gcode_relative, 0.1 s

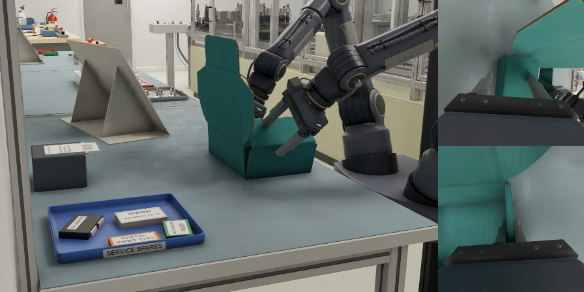R 498 -156 28, 49 0 -87, 0 -100 0, 12. L 505 114 104, 43 -55 -72, 0 -79 61, 78. Base. Camera 1065 1224 397, -35 -90 -25, -93 36 0

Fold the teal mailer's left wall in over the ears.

T1 G91 G1 X0.0 Y0.0 Z0.0 A0.0 B0.0 C0.0 S11.6
T2 G91 G1 X0.6 Y-10.8 Z-7.2 A-2.1 B-0.9 C0.7 S69.8
